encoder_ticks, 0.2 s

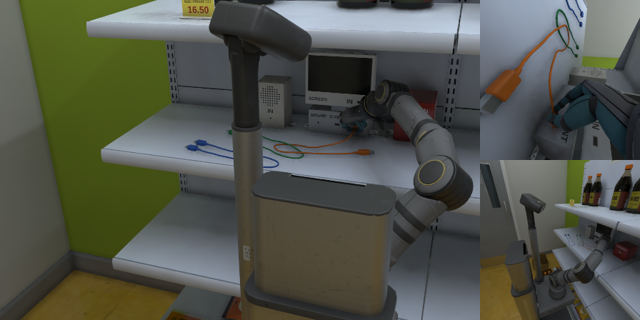R joints -109 -46 -72 92 -27 49 -78, 532 88 36, 68 1 -73, -1 100 0, 1, tips 14 29 104, 14 49 105, 6 37 57. Torso joints 299. Base. Camera -854 -177 593, 83 37 -42, 39 -92 -4
810,1521,1224,3096,1737,2608,1159,1,14,29,104,14,49,105,6,37,57,299,0,0,2048

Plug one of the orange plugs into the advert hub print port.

811,1523,1226,3094,1738,2610,1159,20,12,16,104,12,64,104,6,37,59,299,0,0,2048
